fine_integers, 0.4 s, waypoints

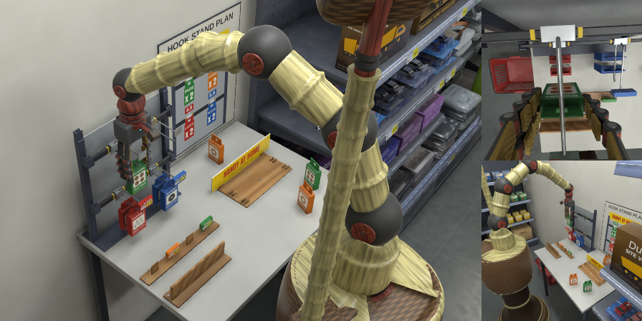R 612 307 312, 0 0 -100, 31 -95 0, 57. Camera -554 788 1447, 61 -44 -66, -54 -84 6
61193,30678,31162,31003,4900,11,5705

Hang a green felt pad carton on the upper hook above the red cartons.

64701,31774,31142,30960,5021,18,5533
